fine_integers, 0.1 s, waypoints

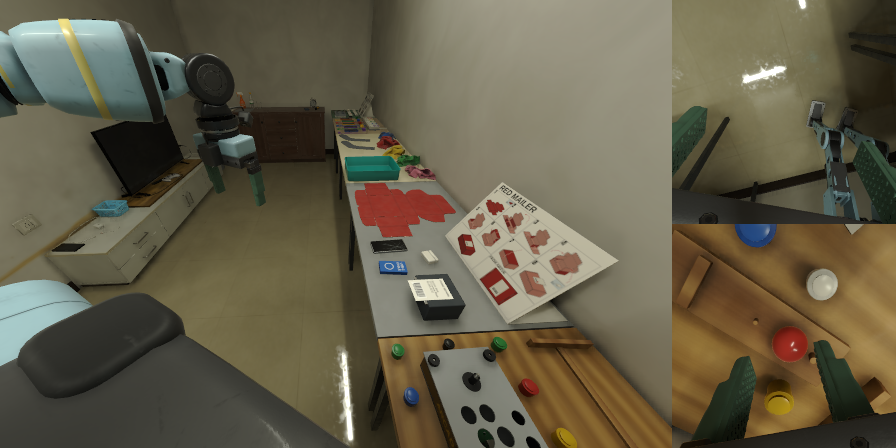R 307 -480 90, 1 1 -100, 21 98 1, 45. L 419 425 413, 0 0 -100, 0 -100 0, 110. Base. Camera 129 40 647, 72 37 -59, 45 -89 0
30657,-48015,9011,3259,31203,113,4474,41926,42463,41329,-31397,-16,-56,11000,0,0,0

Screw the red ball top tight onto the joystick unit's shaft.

31553,-48003,7508,3364,31210,71,4474,41931,42464,41324,-31415,-13,-2,11000,-18,-20,4
